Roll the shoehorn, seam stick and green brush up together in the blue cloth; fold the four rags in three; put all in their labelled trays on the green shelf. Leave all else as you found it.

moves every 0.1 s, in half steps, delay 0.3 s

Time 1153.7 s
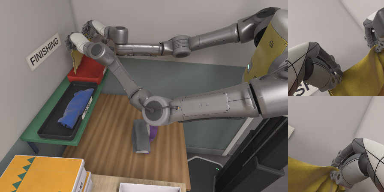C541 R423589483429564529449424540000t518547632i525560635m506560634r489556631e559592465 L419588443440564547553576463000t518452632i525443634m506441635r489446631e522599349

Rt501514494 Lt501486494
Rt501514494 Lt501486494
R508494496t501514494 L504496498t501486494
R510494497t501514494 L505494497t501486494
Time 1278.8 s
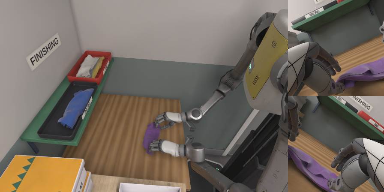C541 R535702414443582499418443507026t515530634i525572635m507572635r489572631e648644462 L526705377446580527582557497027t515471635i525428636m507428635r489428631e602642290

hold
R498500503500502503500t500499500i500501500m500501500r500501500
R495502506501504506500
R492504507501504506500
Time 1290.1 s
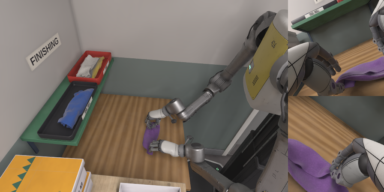C541 R523707417489599497401489513000t519550631i525559634m506558634r489557631e629644457 L526705377446580527582557497027t515471635i525428636m507428635r489428631e602642290

R509484502501500506500t500507497i498493498r500499500
R509482502501502508500t500507497
R513482503503502510500t500507497
R514482501503502510500t500507497m500498500
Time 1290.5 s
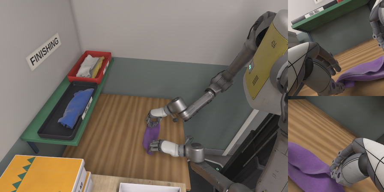C541 R524704417486599498402486514000t519550631i525560634m506558634r489557631e632644458 L526705377446580527582557497027t515471635i525428636m507428635r489428631e602642290

R515482504500502510500t500507497
R515482504500502510500t500508497
R516480505503502510500t500508497i499492497m500498499r500499500
R516480505503502510500t500508497
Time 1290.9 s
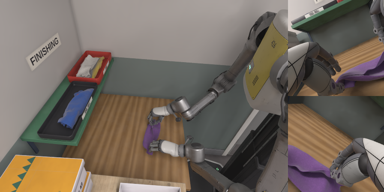C541 R525701418480598499403481515000t519550631i524560635m506558634r489557631e636645457 L526705377446580527582557497027t515471635i525428636m507428635r489428631e602642290

R519480505503502510500t500508497e526498505
R518480504501502508500t500508496
R513488503501502506500t500508496
Rt500508496
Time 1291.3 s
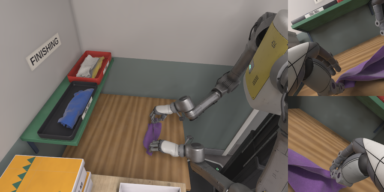C541 R528696419473596500405473516000t519550632i524560635m506558634r489556631e642645457 L526705377446580527582557497027t515471635i525428636m507428635r489428631e602642290

Rt500508497
R501498498t500508497
Rt500508497
R501494498t500508497
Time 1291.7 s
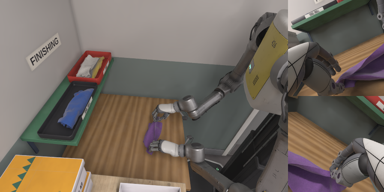C541 R530694419469595501406469517000t519550631i524560635m506558634r489556631e646645458 L526705377446580527582557497027t515471635i525428636m507428635r489428631e602642290

R503482492t500508497
R504468485t500508496
R504462482500500503500t500508496
R504462482500502503500t500508496
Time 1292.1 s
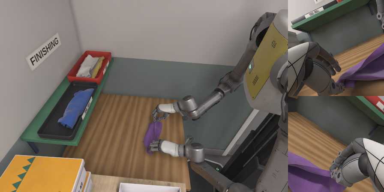C541 R530693419469595501406469517000t519550632i524560635m506558634r489556631e646645458 L526705377446580527582557497027t515471635i525428636m507428635r489428631e602642290

R504466482t500508497
R504470485t500508497e494502495
R501474488502502501500t500508497e494500498
R502476491t500509497e495500496
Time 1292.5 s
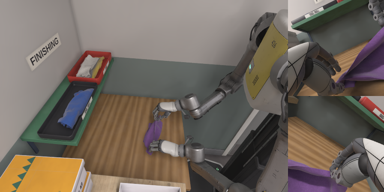C541 R531685416467595501407468518000t519550631i524560635m506558634r489556631e646645456 L526705377446580527582557497027t515471635i525428636m507428635r489428631e602642290

R502480491500500503500t500508497
R503486492t500508496
R504490495t500508496m500498499
R502492497502502501500t500508496
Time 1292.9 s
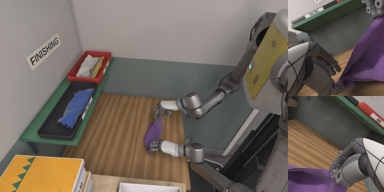C541 R531680413467594502407467518000t519550632i524560635m506558634r489556631e645645455 L526705377446580527582557497027t515471635i525428636m507428635r489428631e602642290

Rt500508497
Rt500508497
Rt500508497
Rt500509497
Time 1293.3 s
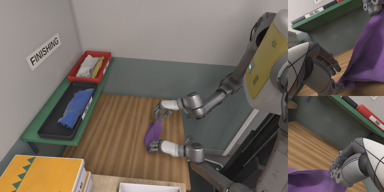C541 R531679412466594503408466519000t519550631i524560635m506558634r489556631e645646454 L526705377446580527582557497027t515471635i525428636m507428635r489428631e602642290

Rt500509497
Rt500508496
Rt500508496
R503498500t500508496 L502498501
R504492498t500509497 L503494505500500503500
R505488494t500509497 L504490511501502506500
R506486492t500509497 L506490512499502507500
R505486494t500508496 L506492512499502507500i500499500m500499500r500499500
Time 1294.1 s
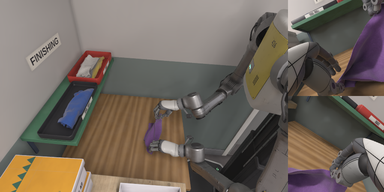C541 R531678412466594503408466519000t519550631i524560635m506557634r489556631e645646453 L526705377446580527582557497027t515471635i525428636m507428635r489428631e602642290

R505484494t500508496 L505492509501502506500
R503484492t500508496m500497499 L505494507501504506500
R505486491t500509497 L503496505501504506500
R505486494t500509497 L503498502501502506500
